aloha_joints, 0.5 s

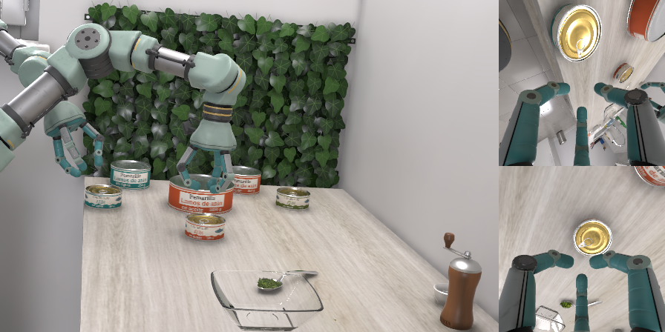R joints 136 10 111 74 4 99 122, 392 -565 107, -6 1 -100, 72 -69 -5, 27, tips 0 -22 133, 18 11 133, -19 11 133. L joints 141 -9 -109 97 -47 33 52, 334 -271 106, 6 -60 -80, 90 -32 30, 44, tips 0 30 146, 25 -15 146, -26 -15 147. Torso joints 193. Camera -888 -1479 523, 82 52 -22, 55 -83 10
[2.457, -0.149, -1.902, 1.696, -0.821, 0.582, 0.904, 0.31, 0.000, 0.030, 0.146, 0.025, -0.015, 0.146, -0.026, -0.015, 0.147, 2.377, 0.175, 1.933, 1.299, 0.076, 1.730, 2.137, 0.19, 0.000, -0.022, 0.133, 0.018, 0.011, 0.133, -0.019, 0.011, 0.133, 0.193]

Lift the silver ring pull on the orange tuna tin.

[2.455, -0.150, -1.905, 1.698, -0.821, 0.577, 0.907, 0.31, 0.000, 0.030, 0.147, 0.026, -0.015, 0.146, -0.026, -0.015, 0.146, 2.461, 0.191, 2.102, 1.348, 0.013, 1.557, 2.302, 0.19, 0.000, -0.022, 0.133, 0.018, 0.011, 0.133, -0.018, 0.011, 0.133, 0.194]
